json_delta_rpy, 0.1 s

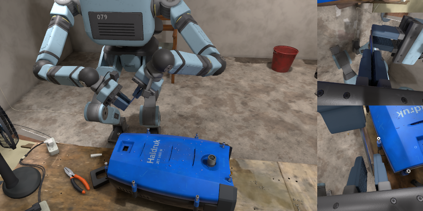R 629 154 235, 15 81 -57, 98 -18 0, 15. L 626 206 289, -9 -56 -82, -14 -81 57, 3. Camera 1342 374 742, -81 -10 -57, -12 99 -1

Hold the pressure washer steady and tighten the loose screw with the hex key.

{"right": {"grip": 0.36}, "left": {"grip": 0.00}}
